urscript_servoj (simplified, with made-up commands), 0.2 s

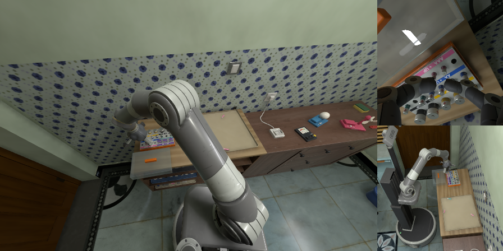R joints -47 41 13 92 -40 57 -5, 435 479 933, 16 -7 -99, 45 89 1, 12, tips 0 -19 158, 30 124 157, 0 17 160, -30 123 159. Torso joints 788. Base. Camera 15 163 1651, 62 4 -78, 7 -100 0
servoj([-0.8231, 0.7219, 0.2220, 1.6003, -0.6916, 0.9941, -0.0922])
rq_move(234)
set_thumb([0.000, -0.019, 0.158])
set_index([0.030, 0.124, 0.157])
set_middle([0.000, 0.017, 0.160])
set_ring([-0.030, 0.123, 0.159])
set_torso([0.788])
set_base([0.000, 0.000, 0.0000])

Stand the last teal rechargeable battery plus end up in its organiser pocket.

servoj([-0.7342, 0.6545, 0.2665, 1.7174, -0.6825, 0.8984, -0.2247])
rq_move(202)
set_thumb([0.000, -0.032, 0.159])
set_middle([0.000, 0.029, 0.160])
set_ring([-0.030, 0.126, 0.156])
set_base([0.000, 0.000, 0.0001])
